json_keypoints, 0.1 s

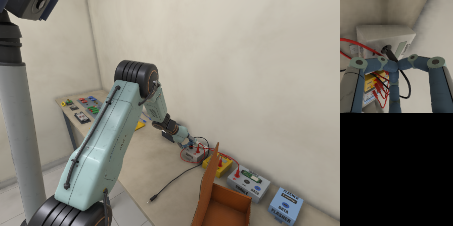R 584 193 78, 66 -27 -70, 68 -18 71, 2, tips 0 -6 128, 9 5 131, -11 1 130. Base. Camera -26 -288 629, 61 67 -43, 74 -67 1
{"arm": {"points": [504.2, 224.7, 161.7, 575.9, 194.5, 69.6, 591.1, 190.6, 85.4], "thumb": [0.0, -6.0, 128.2], "index": [9.2, 5.2, 130.7], "middle": [-10.7, 0.9, 130.2]}, "base": [0.0, 0.0, 0.000]}

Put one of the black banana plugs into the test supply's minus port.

{"arm": {"points": [505.6, 223.2, 152.0, 578.1, 192.8, 60.8, 591.7, 189.3, 74.9], "thumb": [0.0, -7.0, 129.2], "index": [3.2, 2.0, 126.7], "middle": [-3.7, 1.8, 127.2]}, "base": [0.0, 0.2, 0.000]}
